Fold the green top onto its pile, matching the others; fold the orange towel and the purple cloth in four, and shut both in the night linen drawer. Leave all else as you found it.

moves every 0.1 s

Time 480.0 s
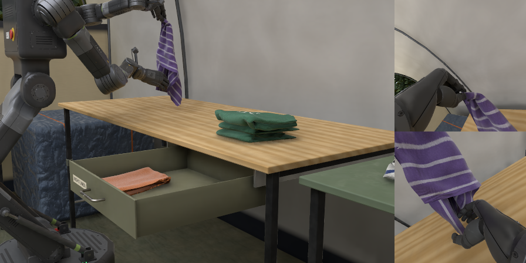C510 R454537803508546588600500491040t515519624i521574626m504574626r487575621l472577609e417526685 L461461802528571565472571435000t515459624i522448626m504457623r487453622l472451609e376457799

R501504509e504491510
R501504508e504491509
R500501505e502494506
Re501498503
hold
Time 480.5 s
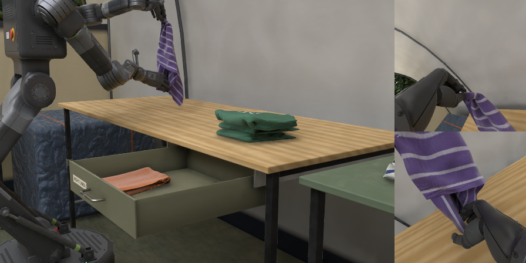C510 R454539806508547588600500491040t515519624i521574626m504574626r487575621l472577609e418522688 L461461802528571565472570435000t515459624i522448626m504457623r487453622l472451609e376457799

R500499498
hold
hold
hold
R501499499
hold
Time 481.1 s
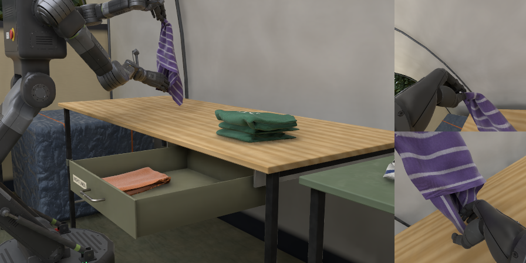C510 R454539806508547588600500491040t515519624i521574626m504574626r487575621l472577609e419523688 L461461802528571565472571435000t515459624i522448626m504457623r487453622l472451609e376457799

hold
hold
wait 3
R499499499500501499500t500504501i500495500m500495500r500496500l500497500
R499500499t500505501i500494500m500494500r500495500l500496500e504496501
R499501499t500505500i500494500m500494500r500495500l500495500e507495500
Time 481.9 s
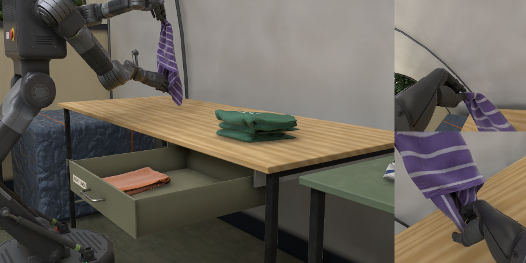C510 R454540806509547588600499490032t515523625i521569626m504569626r487571621l472574609e419522688 L461461802528571565472571435000t515459624i522448626m504457623r487453622l472451609e376457799

R501500498t500506500i500494500m500494500r500495500l500495500e508495500
R500501498t500506500i500494500m500494500r500495500l501495500e506496500
R500500499t500505500i500494500m500494500r500495500l501494500e505496500
R499501499t500505500i500494500m500494500r500495500l500495500e505496501
Rt500505500i500494500m500494500r500495500l500495500e505496501
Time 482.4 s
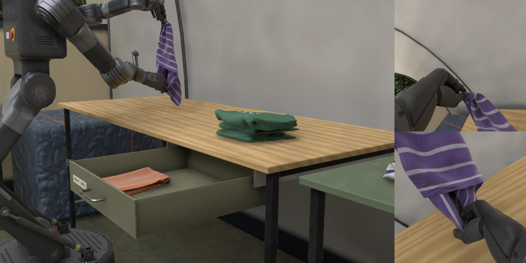C510 R454541806509547588600499490014t515531625i521560626m504560626r487563621l472565609e422520688 L461461802528571565472570435000t515459624i522448626m504457623r487453622l472451609e376457799

R500500498t500505500i500494500m500494500r500495500l500495500
Rt500506500i500494500m500494500r500495500l500494500
Rt500506499i500493499m500494499r500495500l500494500
Rt500506499i500493499m500494499r500495500l500494500
Rt500505500i500494499m500494500r500495500l500494500
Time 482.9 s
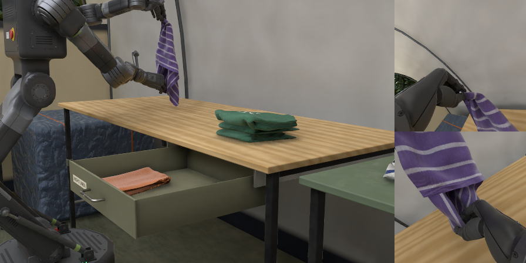C510 R454541806509547588600499490000t515537625i521552626m504551626r487555622l472556610e423519688 L461461802528571565472571435000t515459624i522448626m504457623r487453622l472451609e376457799

Rt500505500i500495499m500494500r500495500l500494500
Rt500504499i500497499m500498499r500494500l500494500
Rt502522492i498488495m501493496r500494500
Rt504537481i497480490m501488493
Rt507547472i497475487m502485492
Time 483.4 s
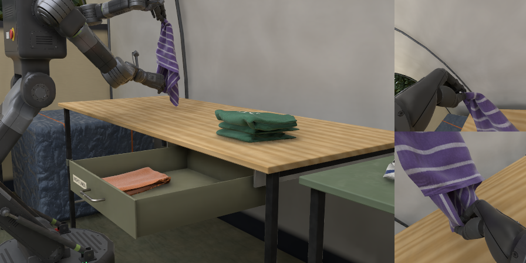C510 R454541806509547588600499490000t515538625i521550625m505549626r487547622l472549610e423519688 L461461802528571565472570435000t515459624i522448626m504457623r487453622l472451609e376457799

Ri497475486m501486492
Rt507545473
hold
hold
hold
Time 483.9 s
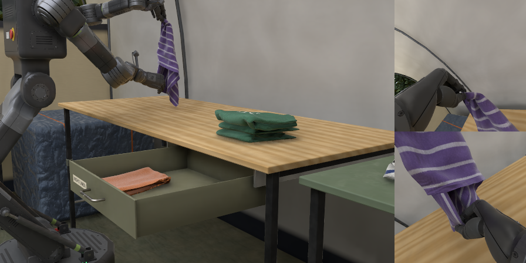C510 R454541806509547588600499491000t515541624i522551626m503548625r487547622l472549610e423519688 L461461802528571565472570435000t515459624i522448626m504457623r487453622l472451609e376457799

hold
hold
hold
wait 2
R494491496498496499500e511496495 L506498499501502499500
R488485493497492498500e520493488 L512497500502504499500
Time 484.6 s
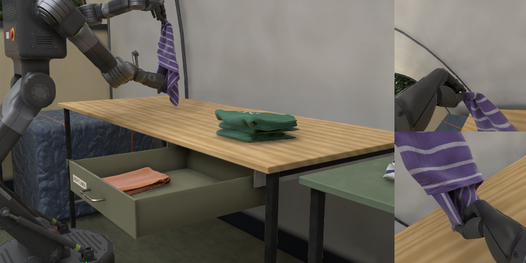C510 R453540806507547588600499492000t515541624i522551626m503548625r487547622l472549610e424519687 L462461802529571565471571435000t515459624i522448626m504457623r487453622l472451609e376457798

R486482491496489497500e519496485 L515497501502504499500
R486483490496489497500 L515497501502505499500
R485482491497489497500 L515497501502505499500
R484482491497489497500 L514497501502505499500
R485483491496489497500 L514498500501505499500
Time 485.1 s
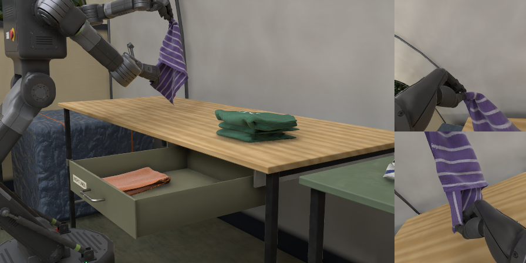C510 R446532802494553585599494511000t515541624i522551626m503548625r487547622l472549610e433517680 L470460803535568564467573440000t515459624i522448626m504457623r487453622l472451609e377457797

R486482490496489497500 L514498501501505498500
R489479488497491496500 L513499504501507499500
R492478484497492495500e518487487 L511500506501509499500
R493477482497493495500e519485486 L509501507500510500500
R493477481496493495500e518485487 L509501507500510500500
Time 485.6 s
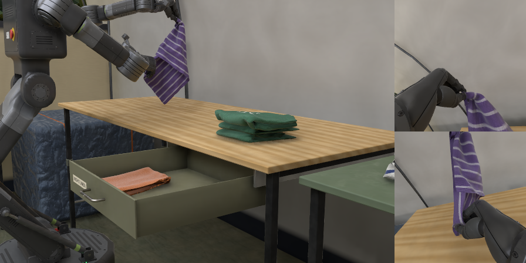C510 R440523796485558580596488526000t514542624i522551626m503548625r487547622l472549610e441512674 L477461806543567561461574445000t515459624i522448626m504456624r487453622l472451609e376458799

R493478481496493494500e516487487 L509502507500510500500i495529485
R494478482497493494500e516486488 L510502506500510499500
R493477482497493495500e515485488 L510502507500509499500
R494477482497494495500e514484488 L508502507500509500500
R499480480497495495500e513485486 L501501507501509502500
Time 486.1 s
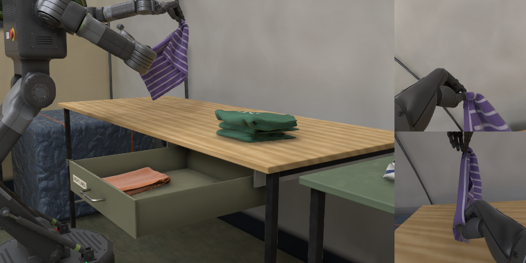C510 R437511785482565574590480539000t514542624i522551626m503548625r487547622l472549610e449504668 L483462810553567552452574453000t515460624i523448626m504456624r487453622l472451609e372460802

R505485479498497494500e513487483 L494502506501508503500
R508486478498498494500 L491502506501508504500
R507487478498498494500 L490502505501508504500e483495511
R508486478498498495500 L490501506501507504500e484496510
R508487478498498495500 L490502506501507504500e485497509
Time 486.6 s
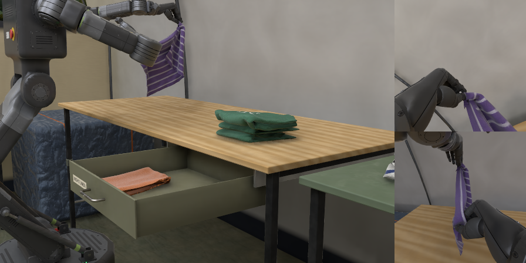C510 R441504774486570571586473544000t514542624i522551626m503548625r487547622l472549610e455498658 L479464813555570545441571462000t515459624i523448626m504456624r487453622l472451609e363459808

R508487478497498494500 L491503505501507504500
R508485478498498494500 L491501505501508504500
R508486478498498494500 L490503506501508504500
R507487478498498494500 L490502506501507504500
R507487478498498494500 L491503506501507504500
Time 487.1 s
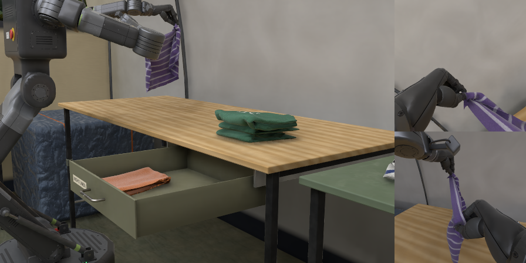C510 R445498764491573568581466547000t514542624i522551626m503548626r487547622l472549610e459492648 L475466816556573540432568471000t515459624i523448626m504456624r487453622l472451609e355458812

R508487478498498495500 L490502505501507505500
R513486481498499494500e505483480 L487503502502508505500
R517486484498500494500 L485502497504509506500
R520487486498501494500 L484503495505509506500
R521487486498501494500 L484504494505509506500
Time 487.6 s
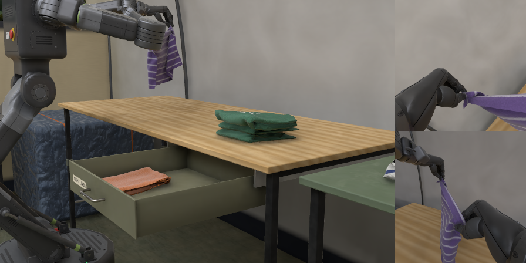C510 R453491754498576564576459550000t514542624i522551626m503548626r487547622l472549610e461485638 L468468817554577535422561486000t515459624i523448626m504456624r487453622l472451609e347456815

R521487485498500494500 L484504494504509506500
R520487485498500494500 L484503494504508506500
R520486486498501494500 L484503494505508507500
R520486486498501493500 L484504493505509507500
R520487486498500493500e499487484 L484504494505509506500e486490501
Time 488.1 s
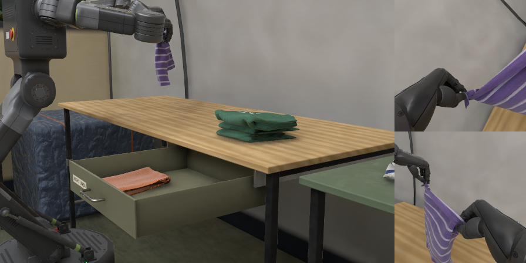C510 R465485747508578562572453551000t514542624i522551626m503548626r487547622l472549610e461479630 L460471814550580534415552503000t515459624i523448626m504456624r487453622l472451609e339453817

R520487486498500494500e499487484 L484504494505509506500
R520487485498501494500e498489486 L483503495505509506500
R519488486499501494500e498491486 L484504494505509507500
R519489488498502494500 L485503489506509507500
R518492490498503495500 L487504484507510507500
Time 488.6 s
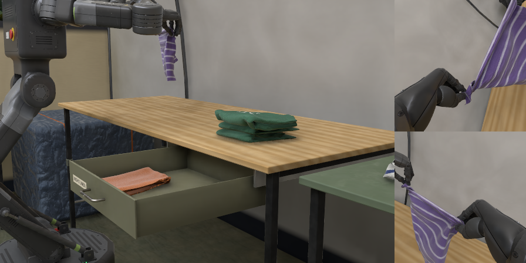C510 R474480741516579559568447552000t514542624i522551626m503548626r487547622l472549610e461473623 L453473811547582533412543520000t515458624i523448626m504455624r487453622l472451609e333449817

R518492491498503495500 L488502481508510507500
R518492492498503495500 L488503481509510507500
R518492492498503495500 L488503481509510507500
R516493492498503495500 L488504482508510506500
R510496494 L492502489505506504500
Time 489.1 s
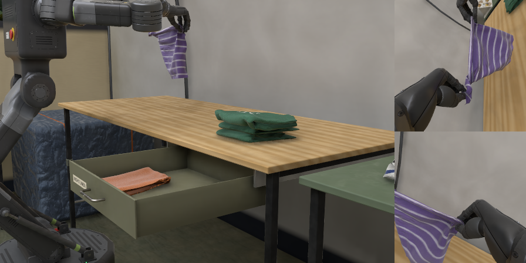C510 R485476737527579555565443550000t514542624i522551626m503548626r487547622l472549610e461471621 L447476800543582537414526543000t515458624i523447626m504455624r487453622l472451609e331446817

L496500496
R500498499500501500500
hold
hold
hold
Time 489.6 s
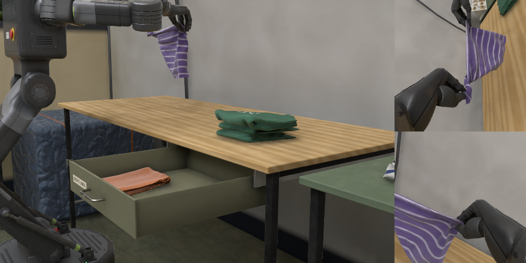C510 R486476737528579554565443550000t514542624i522551626m503548626r487547622l472549610e461471621 L446476799543582538414524545000t515458624i523447626m504455624r487453622l472451609e331445817

R500499498
hold
hold
hold
hold
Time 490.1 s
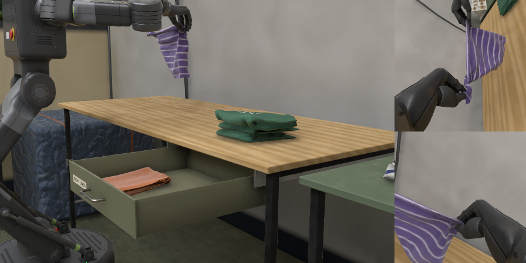C510 R486476736528579554565443550000t514542624i522551626m503548626r487547622l472549610e461471621 L446476799543582537414524545000t515458624i523447626m504455624r487453622l472451609e331445817

hold
hold
hold
hold
hold
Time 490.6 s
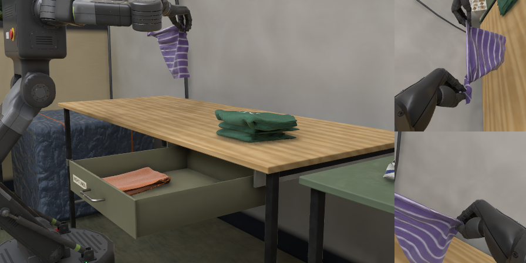C510 R486476736528579554565443550000t514542624i522551626m503548626r487547622l472549610e461471621 L446476799543582537414524545000t515458624i523447626m504455624r487453622l472451609e331445817

hold
hold
hold
hold
hold
R494502495499500501500 L493503496499500501500
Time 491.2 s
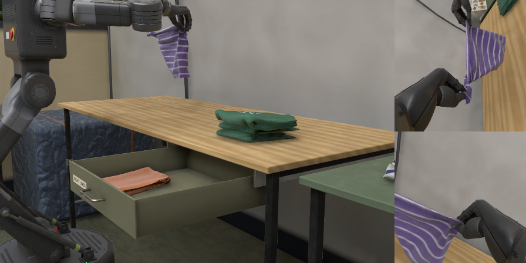C510 R486476736528579554565443550000t514542624i522551626m503548626r487547622l472549610e461471621 L446476799543582537414524545000t515458624i523447626m504455624r487453622l472451609e331445817

R488506491497499503500 L487507491498500502500
R484508489496499503500 L483509488498500502500e490500501
R484507489496499503500 L483508489499500502500
R484508489496499504500 L483508489499500502500
R485508490496499504500 L484509488498500503500
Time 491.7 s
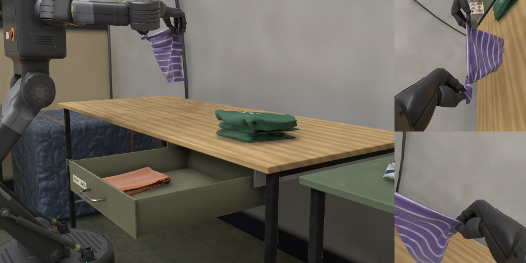C510 R479480732523584549567450554000t514542624i522551626m503548626r487547622l472549610e459471617 L439480793541584535414523545000t515458624i523447626m504455624r487453622l472451609e326446817

R485508490496499504500 L484509488498500503500
R485508490496499504500 L484508488498500502500
R484508489496499504500 L483508488498500502500
R484508489496499503500e497495494 L483509487498501503500
R484508489495500503500 L484509487498501503500
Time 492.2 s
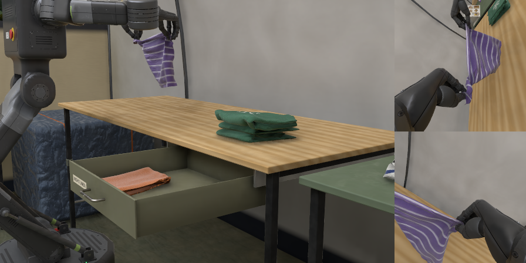C510 R472485726517588543569458559000t514543624i522551626m503548626r487547622l472549610e458470614 L431485787537587531413521545000t515458624i523447626m504455624r487453622l472451609e322448818

R485508490495499503500 L484509487498501502500
R485510491495499504500 L485510489498500503500
R486511492494499504500 L486511490497500504500
R486512492494500504500 L486512491497501504500
R486512492493500504500 L486512492497501504500
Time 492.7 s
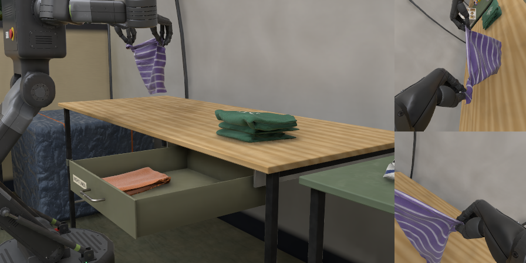C510 R464491721511593535571468563000t514543624i522551626m503548626r487547622l472549610e458469613 L423491781533591527412519544000t515458624i523448626m504455624r487453622l472451609e319450818

R486512492493499504500 L486512492498501504500
R486512492493499504500 L486512491498501504500
R486513491493499504500 L486513491497501504500
R487513492494499504500 L487513492497501504500
R492514495495500503500 L491514495498501503500
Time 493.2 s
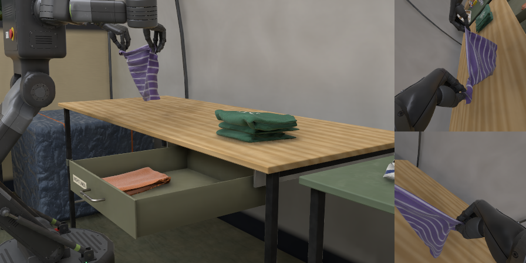C510 R457498717504597523572481567000t514543624i522551626m503548626r487547622l472549610e458469613 L416498776527594522412515545000t515458624i523448626m504455625r487453622l472451609e316452819

R496516498496500501500 L496516498498500502500
R499517500496500500500 L500517500498500502500e503502500
R501517501496500500500e502503505 L501517501498500502500
R506515504497501501500 L506514504
R511511507498502500500 L510512506500499499500
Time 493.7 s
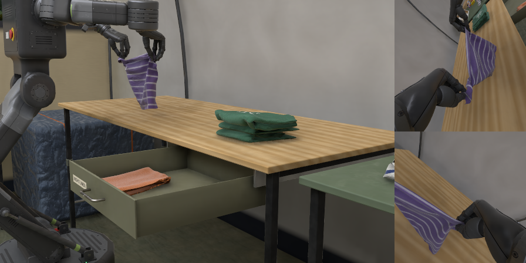C510 R457507717503599517573486567000t514543624i522552626m503548626r487547622l472549610e459471616 L416507777524595519412513545000t515458624i523448626m504455625r487453622l472451609e317454819

R513511509 L513512508501499499500
R514511509499501500500 L514511509501499499500
R514511508498501500500 L514511509501499500500
R514511508498502500500 L513511508501499499500
R514511508 L513511508501498499500
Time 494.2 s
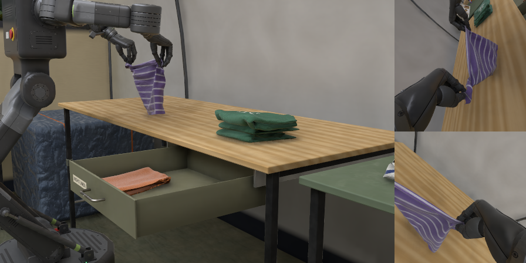C510 R464513722503599513575489566000t514543624i522552626m503548626r487547622l472549610e460474621 L423513781525595521411514543000t515458624i523448626m504455625r487453622l472451609e323457819

R513511509499501500500 L513511508502498499500
R514511509499501500500 L513511508
R514513509499501500500 L514512508501499499500
R514514508499501500500 L514513509501499498500
R514513509499501500500e502503510 L514512509501499498500
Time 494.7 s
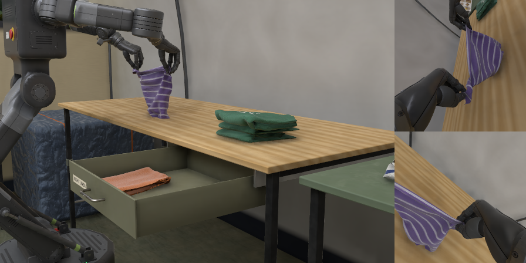C510 R471519726503599511576490565000t514543624i522552626m503548626r487547622l472549610e461478626 L430519785525594523410514541000t515458624i523447626m504455625r487453622l472451609e329460819

R514513509e502502511 L514512509500499498500
R515513509499501499500 L514512509500498498500
R515513509 L514512509501498498500
R515513509499502500500 L514512509
R514514509 L514512509501499498500e512505498
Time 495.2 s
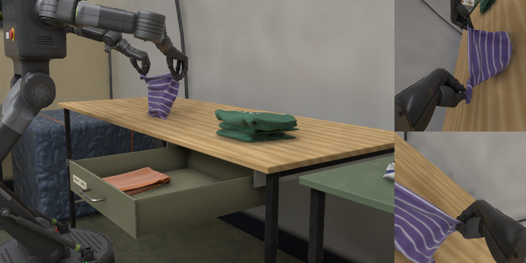C510 R479527731503600509577491564000t514543624i522552626m503548626r487547622l472549610e462480632 L438526791527593525409516539000t515458624i523447626m504455625r487453622l472451609e334464818

R514514509 L514513509
R514514509499501500500 L514512509501499498500
R515513508 L514512509501498498500
R514513509 L514512509
R514513509499501499500 L514512509501499498500
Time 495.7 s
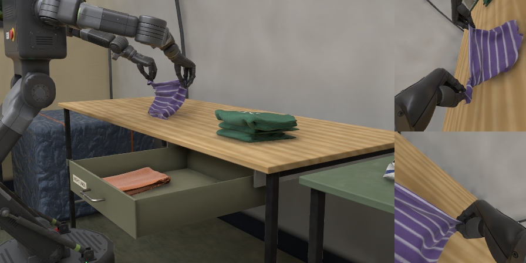C510 R488535737503600507578493562000t514543624i522552626m503548626r487547622l472549610e462483638 L446534796529592526409518537000t515458624i523447626m504455624r487453622l472451609e340468817

R514514509 L514512509501499498500
R515514509499501500500 L514512509501498498500
R515513509499501500500e499502516 L514512509
R515512509 L514512509500499498500
R515512509500501499500 L514512509501499498500
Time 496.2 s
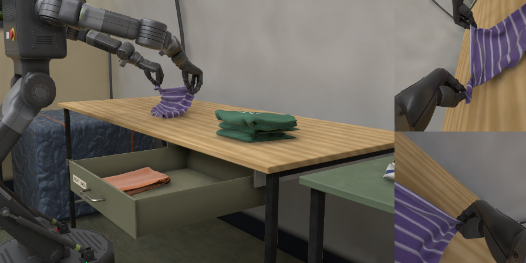C510 R496543742503600505579494561000t514543624i522552626m503548626r487547622l472549610e461485646 L454541801531591528409521535000t515458624i523447626m504455624r487453622l472451609e347473815

R514514509499502500500 L514513509501498498500
R514513509 L514512508
R514513509499501500500 L514512509501498498500
R515514508 L514512509
R514514509499501500500 L514512509501499498500
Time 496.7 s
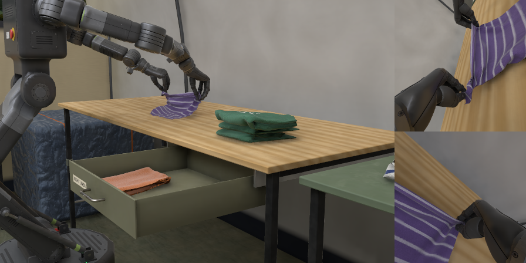C510 R504551747503600503580496560000t514543624i522552626m503548626r487547622l472549610e459488656 L462548806533590530408522533000t515458624i523447626m504455624r487453622l472451609e353478812

R514513509 L514511509501499498500
R514513510499501499500 L514513508501498498500
R514514509499502500500 L514513508500498499500
R514515508499502501500 L513515508500498500500
R514515508499501502500 L513515508500497500500
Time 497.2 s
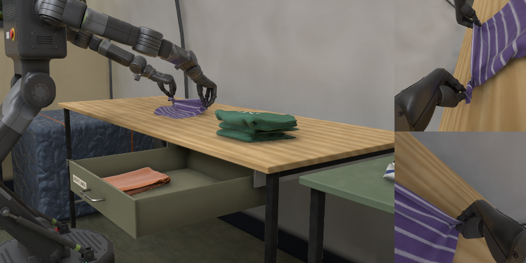C510 R511559752501600501582498558000t514543624i522552626m503548626r487547622l472549610e455491669 L470555811534589531408524531000t515458624i523447626m504455624r487453622l472451609e362482806

R513514507499501501500 L512515507
R507508505 L507508505
R502502501t507540475 L503501502501499499500
hold
hold
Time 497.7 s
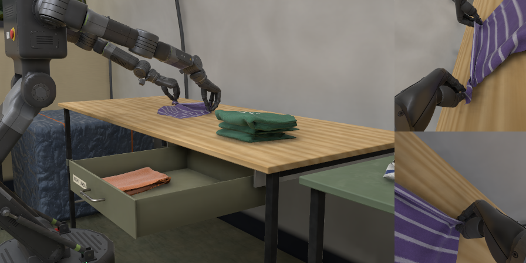C510 R515563754500600500582500557000t514543624i522552626m503548626r487547622l472549610e451492678 L473560814533589532407524528000t515458624i523447626m504455624r487453622l472451609e367484802

hold
hold
hold
R498499499 L499498498
hold
R498498498
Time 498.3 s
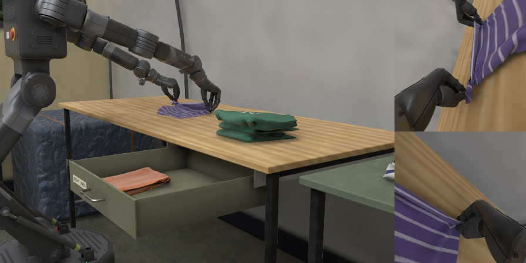C510 R515563754500600500582500557000t514543624i522552626m503548626r487547622l472549610e451492678 L473560814533589533407524528000t515458624i523447626m504455624r487453622l472451609e367484802

hold
hold
hold
Rt506535479i496477488m502491494r500503501l500502500 Lt505464479i496525488m501506495r500497500l499497501
R499498499501500500500t503511494i498496497m501507499r499512501l498513502 L499498499t502487493i498502498m500490500r499488501l497487502
R500498499t501482501i500519500m500520501r499529502l498526501 Lt501516500i499482500m499471503r499470502l498475501
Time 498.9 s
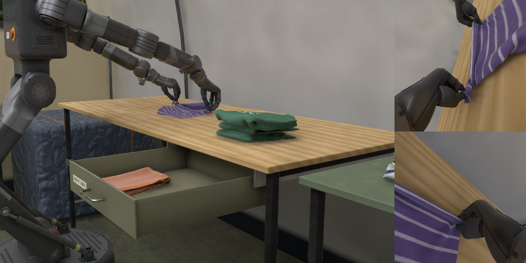C510 R515563754500600501582499557000t515545622i522555626m504553625r487555623l470557611e451492678 L473559814533589533407524528000t514455622i522443627m503449624r487445622l470443611e367484802

R500499499501500499500t500470502i499524500m501524501r499529500l500526500 L499498499t501530501i499476499m500472502r500474501l501475499
R499498500t500467502i499524499m501519500r501517499l502516498 L499498499t500533502i499477498m502481500r501486499
R499498500t500483500i499513499m500514499r502507498l502508498 L498498500t500517501i500488499m502489499r501493498l501490499
R500498499501500499500t500495499i500504499m500507499r501502499l501505499 Lt500505500l501495499
R500498499 L499498500m500497500
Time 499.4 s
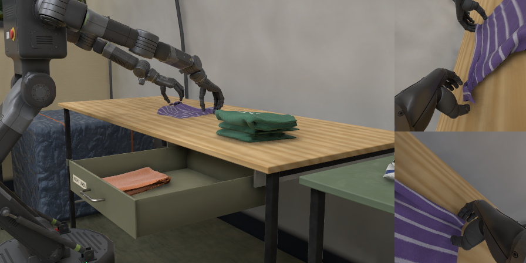C510 R515563755502600502582497557051t515514624i521580625m504579625r487579622l472581609e451493677 L473559814533589532407524528051t515487624i521420625m504421625r487421622l472419609e367484803

Rm500501500 Lt500499500i500501500
R500498500 L499497499
R500498500501501499500
hold
R499499499501500499500
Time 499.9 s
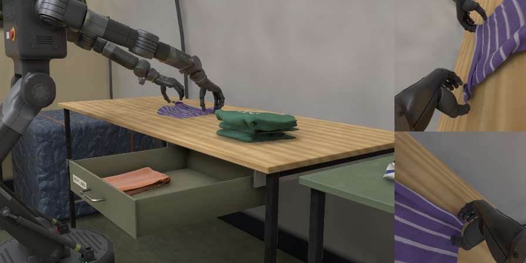C510 R516562755503600503582496557051t515514624i521579625m504579625r487580622l472582609e451493677 L473559814533589533407524528050t515486624i521421625m504421625r487421622l472418609e367483803

L499498499500501500500
R500498499500500499500
L499497500500500500500
R500498499501500499500
R500498499501500499500
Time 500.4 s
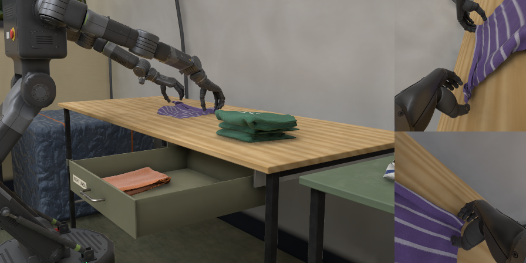C510 R516562755504600504582494557051t515514624i521579625m504579625r487580622l472582609e451493677 L473559815533589532407524529050t515486624i521421625m504421625r487421622l472418609e368482803

hold
R499498500501500499500 L499498499
hold
hold
hold
